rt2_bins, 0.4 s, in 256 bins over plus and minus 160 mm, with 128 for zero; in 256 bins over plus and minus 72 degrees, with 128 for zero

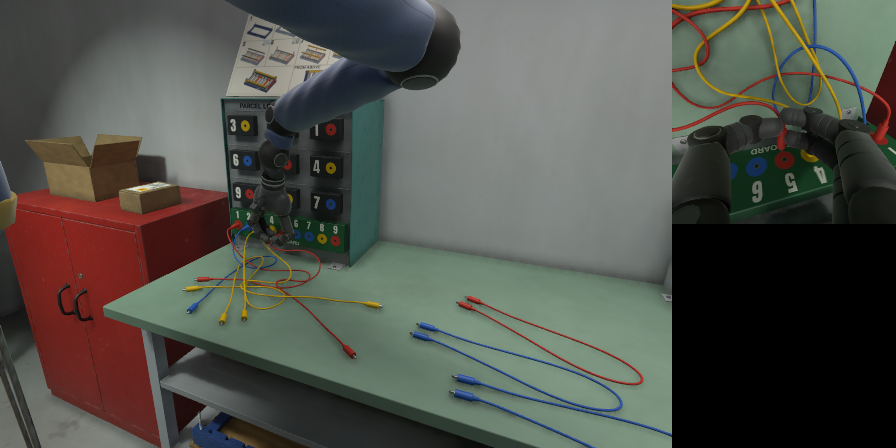R 823 -10 76, 19 21 -96, 11 97 23, 0, tips 0 -13 159, 15 4 160, -15 12 160. Base. Camera -42 -608 464, 86 40 -31, 42 -91 1

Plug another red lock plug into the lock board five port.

0 130 127 127 127 128 130 255 128 128 128 128 128 128 128 128 128 128 128 128
